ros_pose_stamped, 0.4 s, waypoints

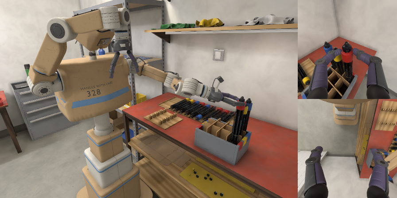R 282 34 1269, 0 0 -100, 0 100 0, 126, tips 0 -74 146, 0 74 147. L 694 364 1131, 75 60 -29, 63 -78 0, 25, tips 0 20 145, 0 -22 146. Base. Camera 933 -395 1447, -69 61 -39, 67 74 -4
right_pose: {position: {x: 0.2822, y: 0.0338, z: 1.2686}, orientation: {x: 0.000, y: -1.000, z: 0.001, w: 0.001}}
right_gripper: {position: 0.1261}
right_thumb: {thumb_x: 0.0000, thumb_y: -0.0744, thumb_z: 0.1461}
right_index: {index_x: 0.0000, index_y: 0.0736, index_z: 0.1467}
left_pose: {position: {x: 0.6943, y: 0.3635, z: 1.1307}, orientation: {x: -0.757, y: -0.265, z: -0.563, w: 0.200}}
left_gripper: {position: 0.0252}
left_thumb: {thumb_x: 0.0000, thumb_y: 0.0203, thumb_z: 0.1454}
left_index: {index_x: 0.0000, index_y: -0.0215, index_z: 0.1458}
base: {forward: 0.0000, left: 0.0000, turn_left: 0.000}

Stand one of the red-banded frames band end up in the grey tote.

right_pose: {position: {x: 0.2822, y: 0.0336, z: 1.2686}, orientation: {x: 0.000, y: -1.000, z: 0.001, w: 0.001}}
left_pose: {position: {x: 0.6939, y: 0.3628, z: 1.0929}, orientation: {x: -0.757, y: -0.265, z: -0.563, w: 0.200}}
left_gripper: {position: 0.0104}
left_thumb: {thumb_x: 0.0000, thumb_y: -0.0050, thumb_z: 0.1342}
left_index: {index_x: 0.0000, index_y: 0.0181, index_z: 0.1239}
